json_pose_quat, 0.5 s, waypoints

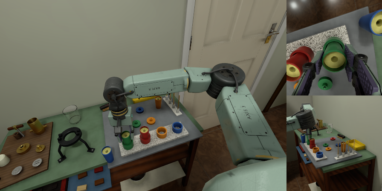R 561 320 100, 0 0 -100, 0 100 0, 39. Base. Camera 184 201 596, 80 6 -60, 1 -100 -8
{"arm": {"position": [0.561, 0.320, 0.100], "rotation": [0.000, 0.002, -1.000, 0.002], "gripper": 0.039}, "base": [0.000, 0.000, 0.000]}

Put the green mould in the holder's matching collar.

{"arm": {"position": [0.562, 0.320, 0.092], "rotation": [0.000, 0.002, -1.000, 0.001], "gripper": 0.049}}
